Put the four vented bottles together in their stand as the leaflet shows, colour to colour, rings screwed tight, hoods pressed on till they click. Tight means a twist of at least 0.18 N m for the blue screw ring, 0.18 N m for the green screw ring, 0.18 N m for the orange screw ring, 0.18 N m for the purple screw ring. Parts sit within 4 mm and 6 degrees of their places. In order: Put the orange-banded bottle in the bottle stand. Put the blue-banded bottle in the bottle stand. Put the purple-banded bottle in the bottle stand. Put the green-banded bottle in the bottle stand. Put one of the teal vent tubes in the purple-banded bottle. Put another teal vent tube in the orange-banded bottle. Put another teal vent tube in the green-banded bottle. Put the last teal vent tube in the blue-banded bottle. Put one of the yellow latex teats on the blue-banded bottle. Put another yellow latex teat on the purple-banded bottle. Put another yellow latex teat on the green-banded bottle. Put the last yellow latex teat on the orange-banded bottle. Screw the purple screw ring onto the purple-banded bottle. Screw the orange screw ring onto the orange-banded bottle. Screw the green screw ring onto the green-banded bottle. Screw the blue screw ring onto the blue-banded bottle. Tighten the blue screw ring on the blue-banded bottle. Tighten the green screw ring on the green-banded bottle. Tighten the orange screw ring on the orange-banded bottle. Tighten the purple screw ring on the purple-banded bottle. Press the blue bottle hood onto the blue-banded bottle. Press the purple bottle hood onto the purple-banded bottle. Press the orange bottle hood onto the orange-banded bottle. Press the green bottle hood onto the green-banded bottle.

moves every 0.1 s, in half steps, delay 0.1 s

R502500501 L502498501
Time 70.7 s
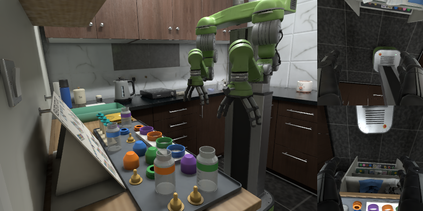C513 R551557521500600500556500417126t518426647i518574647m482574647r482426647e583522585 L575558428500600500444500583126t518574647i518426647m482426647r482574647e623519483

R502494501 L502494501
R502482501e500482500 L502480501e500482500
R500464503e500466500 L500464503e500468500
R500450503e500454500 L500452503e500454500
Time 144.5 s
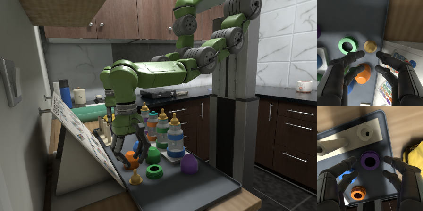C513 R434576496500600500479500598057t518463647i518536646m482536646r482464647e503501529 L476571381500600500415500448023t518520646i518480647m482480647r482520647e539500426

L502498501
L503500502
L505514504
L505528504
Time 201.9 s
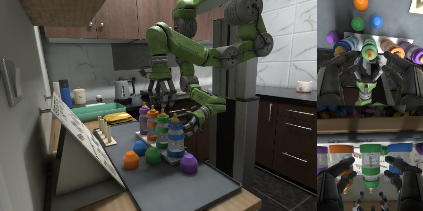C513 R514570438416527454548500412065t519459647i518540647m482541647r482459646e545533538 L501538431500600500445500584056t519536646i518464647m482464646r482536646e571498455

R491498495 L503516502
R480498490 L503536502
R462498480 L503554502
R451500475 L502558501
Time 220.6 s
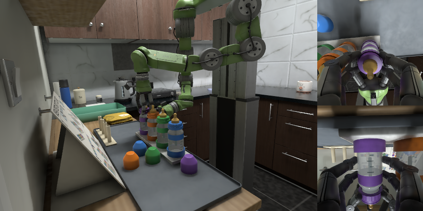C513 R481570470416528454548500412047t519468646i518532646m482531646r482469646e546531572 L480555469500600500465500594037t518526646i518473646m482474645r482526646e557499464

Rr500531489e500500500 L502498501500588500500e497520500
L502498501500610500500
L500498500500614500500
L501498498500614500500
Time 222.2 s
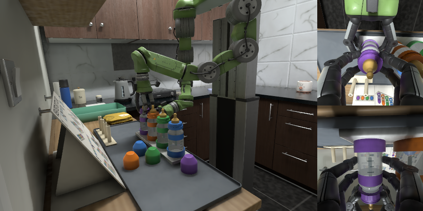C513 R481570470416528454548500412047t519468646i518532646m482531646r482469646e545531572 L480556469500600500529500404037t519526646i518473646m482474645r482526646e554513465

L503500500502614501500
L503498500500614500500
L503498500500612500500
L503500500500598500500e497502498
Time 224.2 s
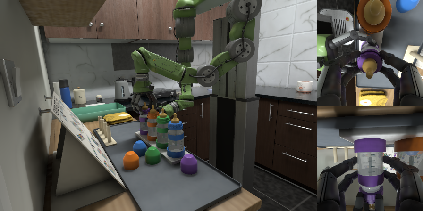C513 R481570470414529457545500411049t518468646i518533647m482534647r482469646e545531570 L480556469500600500415500447037t520526645i518472646m482475645r482526646e554516464

Li502532487m502527489r502471489
Rt500513497i500479494m500479494r500519495 Lt499488497i501520494m501517495r501482495
Rt500502500i500496500m500496500r500503500 Lt500498499i500504499m500503499r500497499
R504498501t500499500i500501500m500501500r500499500 L503496500t500501500i500499500m500499500r500501500
Rt500498500i500501500m500501500r500499500 Lt500501500i500499500m500499500r500501500
R508500503t500498500i500501500m500501500r500498500e504498505 L503492500500504500500t499502500i500499500m500498500r500501500e502488501
R517500508t500497500i500501500m500501500r500498500e499498507 L503478500t499502500i500498500m500498500r500502500e500478500
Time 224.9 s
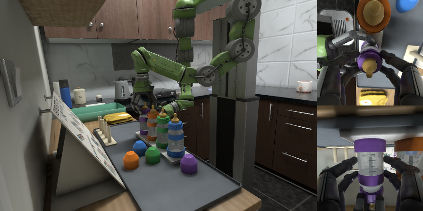C513 R481570470415528456546500411055t519465646i518536647m482537647r482467646e545531571 L480555469500600500414500449042t520528646i518470646m482472646r482529646e554516464

R530498513499498502500t500494500i500505499m500504499r500493500e495498509 L502456497t499504500i500497500m500496500r500504500e497464500
R546498523499496502500m500504499e491498511 L502428494t499507500i500494500m500492500r500506500e494442498
R552498528499496502500m500503499e489496517 L499416482i500495500r500506500e492428494
R543498523t500499501i500501500m500501500e476492524 L490430457t499504501m500495501e485434486
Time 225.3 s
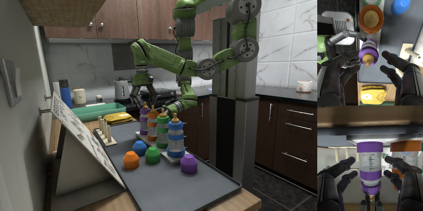C513 R491570475415528454548500412065t519460646i518541646m482541647r482460646e541529576 L480540466500600500414500449055t519535646i518464646m482465646r482535646e553505464

R525500517 L479462430500502500500e477454474
R506496515 L463500405e466476466
R489494527 L458536388500502500500e464500462
R476488547 L465576379499504502500r500501501
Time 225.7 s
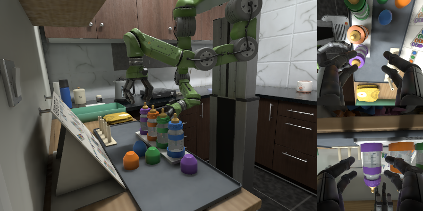C513 R491569479416528454548500412065t519460647i518541646m482541647r482460646e540527580 L473541449501600501413501450056t518536647i518464646m482464647r482536646e547499457

R467480565502500497500t500504500i500496500m500496500r500503500 L484602381
R458474576507500488500t500505499i500493499m500493499r500507499 L512612393498502503500
R456472572514500475500t500501500i500499500m500499500r500501500 L531598415498502503500
R464468553519500466500t500504500i500495500m500495500r500505500 L531564448
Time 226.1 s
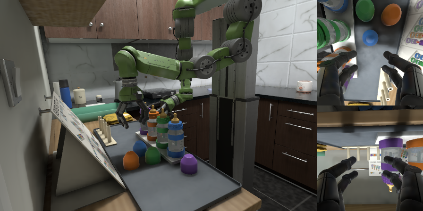C513 R482566493419539456548500412056t519464646i518536646m482536646r482464646e555521592 L473562427501600501412502452056t518536647i518464646m482464647r482537647e547508449

R469466534520502462500t500500501i500500501m500500501r500499501 L520532475
R468470525521500460500e569508422 L514522485
R466474521523498454500t500499500m500501500 L509518489
R464474517528498448500 L506510495
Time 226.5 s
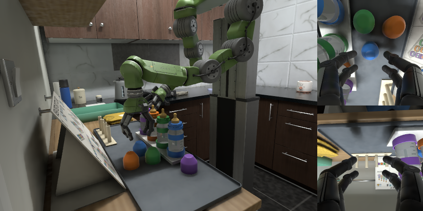C513 R475559501437570466547500412056t519464647i518536647m482536647r482464647e570522578 L477568423500600500412500452056t518536647i518464646m482464647r482537647e549511448

R462474516531498441500
R462472516534498437500
R462470516534500437500
R462470516532500439500
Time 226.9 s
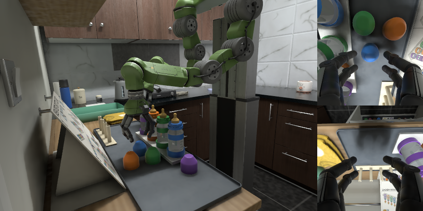C513 R468555505468593482548500413056t519464647i518536647m482536647r482463647e548529552 L477569423500600500412500452056t518536647i518464646m482464647r482537647e550511448

R466472514530502445500 L502498501
R474478510523502457500
R485486506515502471500
R498492503508500486500
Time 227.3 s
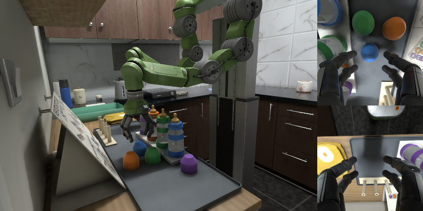C513 R462551507499600499548499412056t519464647i518536647m482536647r482463647e528518541 L477569423500600500412500452056t518536647i518464646m482464647r482537647e550511448

hold
hold
R502500501
hold
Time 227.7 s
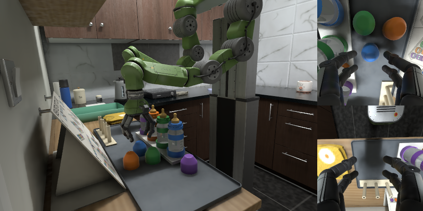C513 R463551508500600500548500412056t519464647i518536647m482536647r482463647e527516541 L477568423500600500412500452056t518536647i518464646m482464647r482537647e550511448

hold
R500500500 L500500500
hold
hold
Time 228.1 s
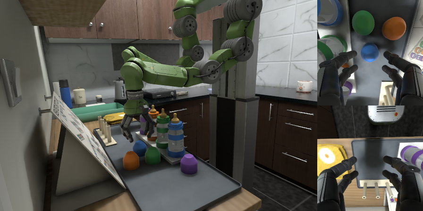C513 R462551507500600500548500412056t519464647i518536647m482536647r482463647e527516540 L476569423500600500412500452056t518536647i518464646m482464647r482537647e550511448

hold
L503514500
L503530502
L503544502
L502546501
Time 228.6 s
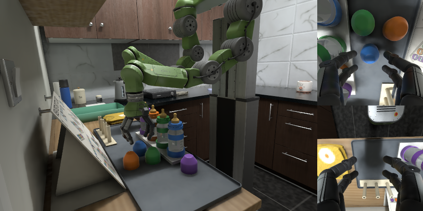C513 R462551507500600500548500412056t519464647i518536647m482536647r482463647e527516540 L477573423500600500412500452056t518536647i518464646m482464647r482537647e550513448

L502542501
L503530500t500497500i500503500m500503500r500497500
L503520500t500491500i500508500m500508500r500491500
L502510501t500488500i500512501m500512500r500488500
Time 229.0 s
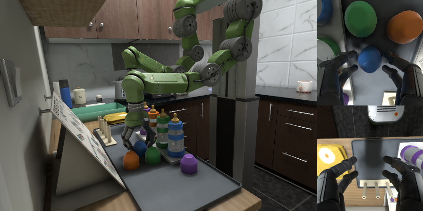C513 R462551507500600500548500412056t519464647i518536647m482536647r482463647e527516541 L477581423500600500412500452054t518535647i518465646m482465647r482536647e550514448

L502504501t500488500i500512501m500512500r500487500
Lt500499500i500507500m500503500r500494500
Lt500489496i500515495m500516495r500485495
Lt500478491i500531487m500531487r500469487
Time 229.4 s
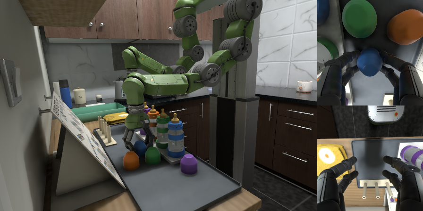C513 R463551508500600500548500412056t519464647i518536647m482536647r482463647e527516540 L477582423500600500412500452038t519527647i518472647m482472647r482527647e550515448

Lt500470486i500541479m500541479r500458478
R502498501 L502496501m500539481r500460480
L502482501t499474489i500538482
L502462501m500535484
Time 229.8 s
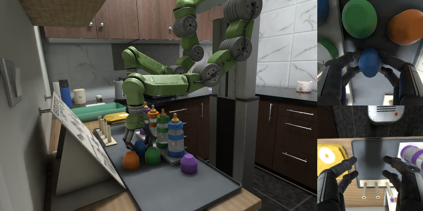C513 R462551507500600500548500412056t519464647i518536647m482536647r482463647e527516541 L477582423500600500412500452029t519521645i518476645m482478644r482523645e550514448

L504428501
L511398499500496500500
L530376491501480498500
L555366482501462498500
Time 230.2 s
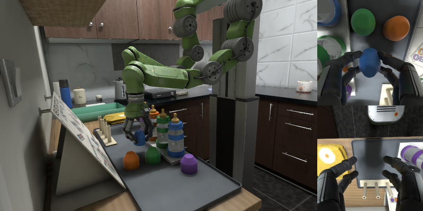C513 R462551508500600500548500412056t519464647i518536647m482536647r482463647e527516541 L478565423499600500413499450029t519521645i518476645m482478645r482523645e552510448

L589370470501438498500
L614382465501420498500
L621412462502414497500
L611444465501420496500
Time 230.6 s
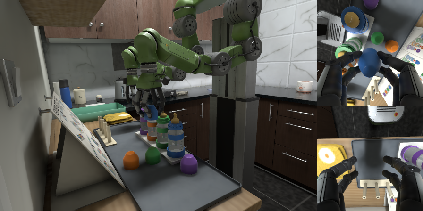C513 R462551508500600500548500412056t519464647i518536647m482536647r482463647e527516541 L496540417498600499445498416029t519521645i518476645m482478645r482522645e566500450

L584480474502440494500e547482508
L554504483501462496500e526502505
L525510491502480497500i500538481m500535482r500465482e512506501
hold
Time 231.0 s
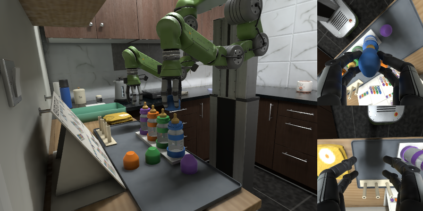C513 R463551508500600500548500412056t519464647i518536647m482536647r482463647e526517540 L512536412499600500480500402029t519521645i518476645m482478645r482522645e574499451

hold
hold
hold
hold
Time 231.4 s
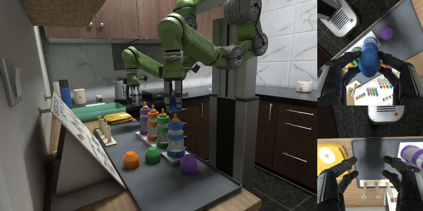C513 R462551507500600500548500412056t519464647i518536647m482536647r482463647e527516540 L512536411500600500482500402029t519521645i518476645m482478645r482522645e574498451

L503500502
L503500502
hold
hold
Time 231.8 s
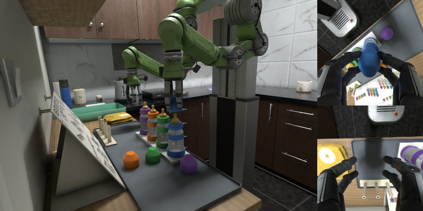C513 R462551508500600500548500412056t519464647i518536647m482536647r482463647e527516540 L512537412500600500482500402029t519521645i518476645m482478645r482522645e574498451

hold
L512522494513500515500
L519546489527500531500
L518550486527500531500
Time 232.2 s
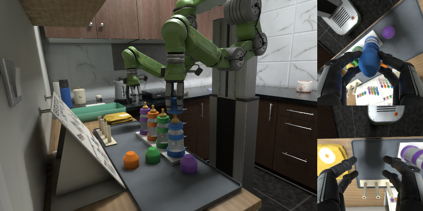C513 R462551508500600500548500412056t519464647i518536647m482536647r482463647e527517540 L514541411490599510481508402029t519521645i518476645m482477645r482522645e577503451

L511538493520500523500
L500524503
L493514509500500500500
R500500503 L487508513487500487500
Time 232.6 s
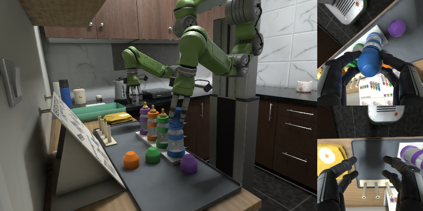C513 R463551507500600500548500412056t519464647i518536647m482536647r482463647e527516540 L514547411480596518480514403031t519522645i518475645m482477645r482524645e579507452

L489510514477500477500
L493508509474500472500
L499512504477500474500
L504526501487500485500
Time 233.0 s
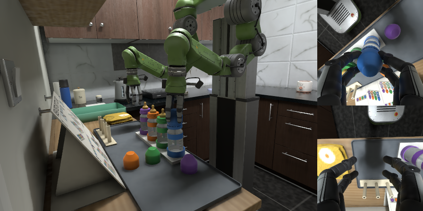C513 R462551508500600500548500412056t519464647i518536647m482536647r482463647e527517540 L512549412498600502481502402032t520523646i518475646m482476645r482525645e576507452

L504530498
L506530502
hold
hold
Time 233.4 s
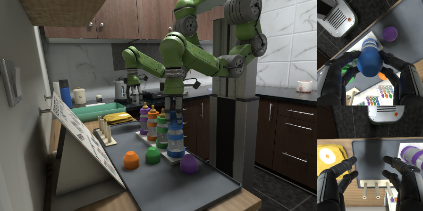C513 R463551508499600499548500412056t519464647i518536647m482536647r482463647e526517540 L512550412499600499481499402034t520524646i518474645m482476645r482526645e575507452

hold
L507514501t499479492i500530488m500529488r500469488
L507502501t499493498i500511498m500511498r500489498
L504500501t500501500i500501500m500501500r500500501
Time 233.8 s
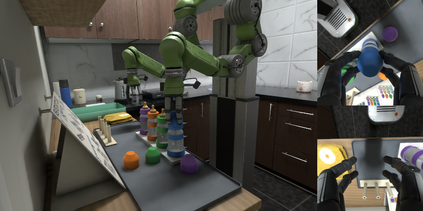C513 R462551508500600500548500412056t519464647i518536647m482536647r482463647e526517540 L512550412500600500481500402037t520526646i518473646m482474646r482526646e575507452

L504498501i500499500m500499500r500501500
L506496502t500501500r500501500
L506492502t499501500i500499500m500499500r500502500
L503480502t499505500i500496500m500495500r500505500
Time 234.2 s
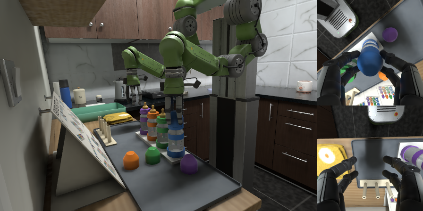C513 R462551508500600500548500412056t519464647i518536647m482536647r482463647e527517540 L513549412500600500481500402041t520528646i518471646m482472646r482529646e575506452

L502466501t499504500i500497500m500496500r500504500
L500446500t499508500i500493500m500492500r500507500
L504434495500502500500t499505500i500495500
L517446485500508500500
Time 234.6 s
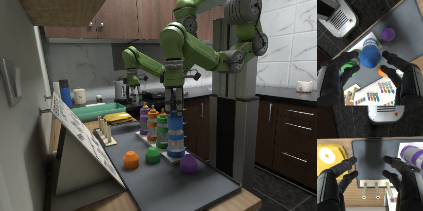C513 R462551508500600500548500412056t519464647i518536647m482536647r482463647e527517540 L513539411500600500481500402054t519535646i518465646m482465646r482535646e574500452

L533472470500518500500
L558508451500532500500
L570542436500542500500
L542578426500542500500
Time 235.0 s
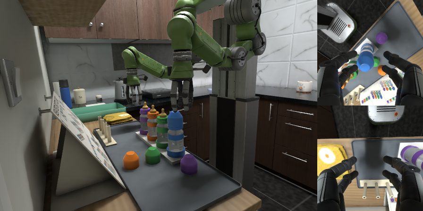C513 R463551508500600499548500412056t519464647i518536647m482536647r482463647e527517540 L524542400499600500457500410056t519536646i518464646m482464646r482536646e578503451

Re498498499 L501604427498536499500e480558467
L481614447498526499500
L482604471497516500500
L492576491
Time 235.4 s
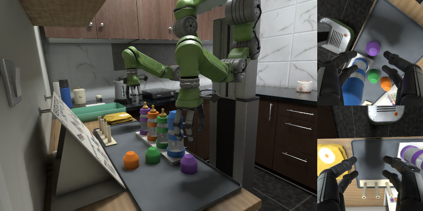C513 R462551507500600500548500412056t519464647i518536647m482536647r482463647e527516540 L522562390501600502443502418056t519536646i518464646m482464646r482536646e574513445

L499546502
L502520504
hold
hold
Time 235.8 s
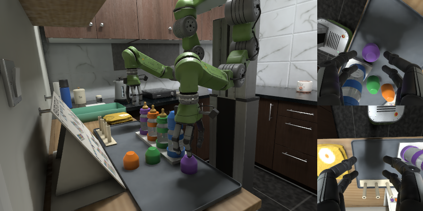C513 R463551508500600500548500412056t519464647i518536647m482536647r482463647e527516541 L522568390500600500443500418056t519536646i518464646m482464646r482536646e574516446

hold
hold
hold
L500500503
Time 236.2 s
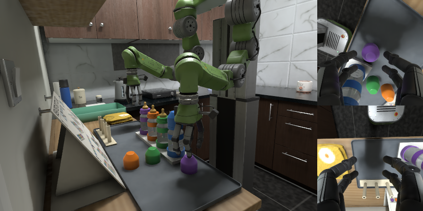C513 R462551507500600500548500412056t519464647i518536647m482536647r482463647e527516540 L521568390500600500443500418056t519536646i518464646m482464646r482536646e574516446

L499498502
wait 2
L502500501
hold
R498494506 L502508501
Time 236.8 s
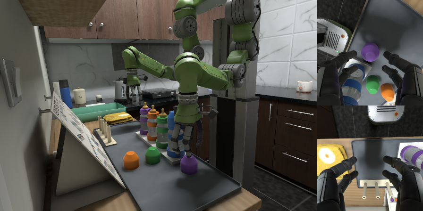C513 R462551507500600500548500412056t519464647i518536647m482536647r482463647e527516540 L521568390500600500443500418056t519536646i518464646m482464646r482536646e574516446

R489482511 L502522501
R476468522 L502536501
R461454530 L502546501
R460456532 L502546501
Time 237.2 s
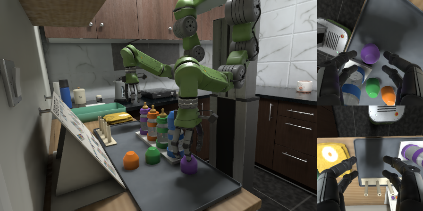C513 R459546510500600500548500412056t519464647i518536647m482536647r482463647e523511540 L521574390500600500443500418056t519536646i518464646m482464646r482536646e574519446

R469468527 L502538501
R484484518 L502526501t500495500i500505500m500505500r500495500
R494494508 L502516501t500489500i500511500m500511500r500489500
R500498503 L502506501t500488500i500512500m500512500r500488500
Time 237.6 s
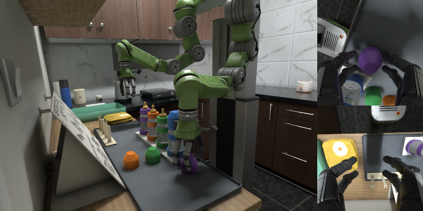C513 R453541515500600499548500412056t519464647i518536647m482536647r482463647e520506540 L521582390500600500443500418052t519534646i518466646m482466646r482534646e575520446

Lt500489500i500512500m500511500r500488500
L502500501t500496499i500506499m500506499r500494499
L502500501t500485494i500522492m500522492r500478492
Lt500475489i500536483m500536484r500464483
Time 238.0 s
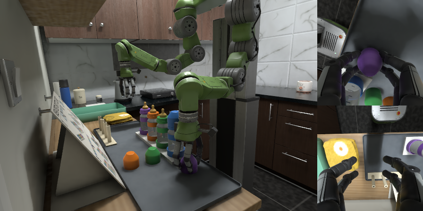C513 R453541515500600500548500412056t519464647i518536647m482536647r482463647e520506540 L521582390500600500443500418036t519526646i518473646m482473646r482526647e575520446

Li500536483m500535484
L502490501t500483494i500526490m500526491r500474490
L502474501m500524491
L502446501i500524491
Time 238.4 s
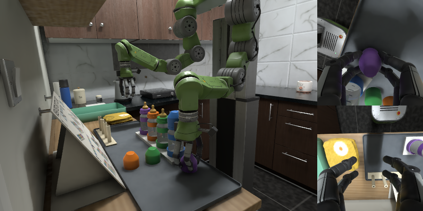C513 R453541515500600500548500412056t519464647i518536647m482536647r482463647e520506540 L521580390500600500443500418031t519524645i518476645m482476645r482524645e575520446

L502414501
L502388501t499482493i500526490m500525490r500473489
L502370501t499479492i500530488m500529488r500469487
L498364506t500477490i500533485m500533485r500466484
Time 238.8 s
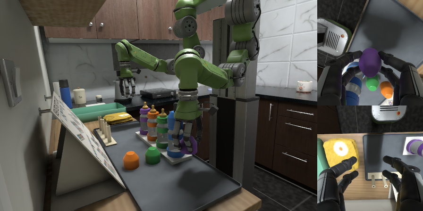C513 R453541515500600500548500412056t519464647i518536647m482536647r482463647e520506540 L521559390499600499443499418031t518523645i518476645m482476645r482524645e574513445

L492368517t500475490i500535484m500534484r500464483
L481390541
L466418573
L452450600501498498500
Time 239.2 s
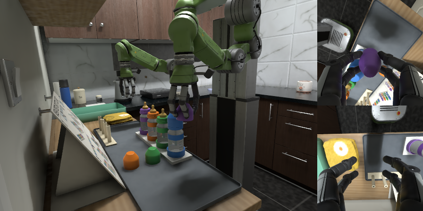C513 R453541515500600500548500412056t519464647i518536647m482536647r482463647e520506540 L515535401499600499443499418030t519523645i518477645m482477645r482523645e572499447

L443478615
L438494624
L437500626503498500500
L437500626
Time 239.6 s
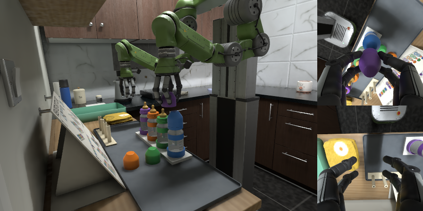C513 R453541515500600500548500412056t519464647i518536647m482536647r482463647e520506540 L502533426500600499445499417029t519522645i518477645m482477645r482523645e571495453

L437500626503498500500
L439498627
L439498627502498501500
L441500621
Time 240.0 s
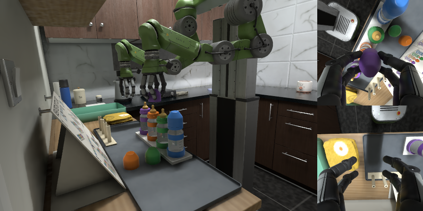C513 R453541515500600500548500412056t519464647i518536647m482536647r482463647e520506540 L489533452501600499446499416029t519522645i518477645m482477645r482523645e564492459

L444502614
L456508592502498501500
L471518563
L485520536
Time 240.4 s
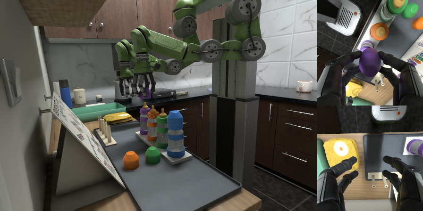C513 R452541515500600500548500412056t519464647i518536647m482536647r482463647e520506540 L481535468501600499446499416029t519522645i518477645m482477645r482523645e555491464

L496510515
L503502502t500479491i500532486m500531486r500468485
Lt500485495i500524491m500523492r500476491
L503498500502500501500
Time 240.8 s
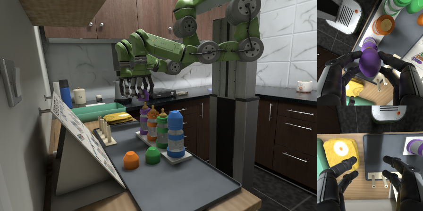C513 R453541515500600500548500412056t519464647i518536647m482536647r482463647e520506540 L480537469500600499446499416030t519523645i518476645m482476645r482523645e555492465

hold
Lt500484494m500524491
R503498500 L503500500
hold
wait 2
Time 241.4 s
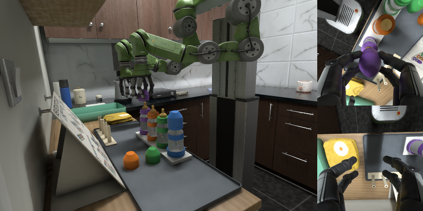C513 R453541515500600500548500412056t519464647i518536647m482536647r482463647e520506540 L480537469500600500446500416031t519523645i518476645m482476645r482524646e555492465

L516524502498500522500
L526546502498500542500
L530550501498500542500t500482493i500526490m500526490r500473489
L518536499498500532500t500484494i500524491m500524491r500475490
